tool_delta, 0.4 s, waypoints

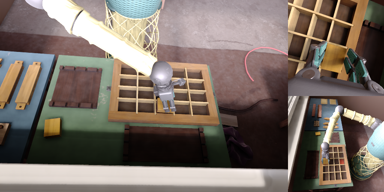R 199 755 419, 35 94 0, 0 0 -100, 63. Camera 836, 9 86 51, 99 -10 0

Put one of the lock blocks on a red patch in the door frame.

R497500509500500500493
